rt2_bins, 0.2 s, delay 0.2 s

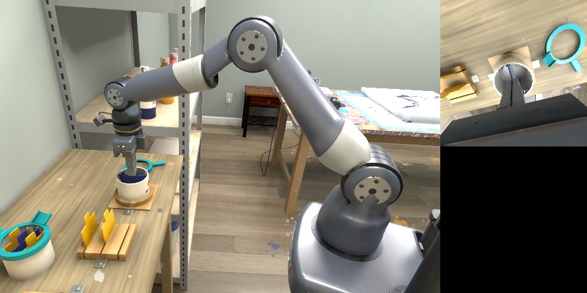R 636 56 92, 0 0 -100, 35 -94 0, 1. Camera 194 591 536, 29 -83 -47, -93 -36 6

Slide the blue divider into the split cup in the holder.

0 128 128 128 128 128 128 255
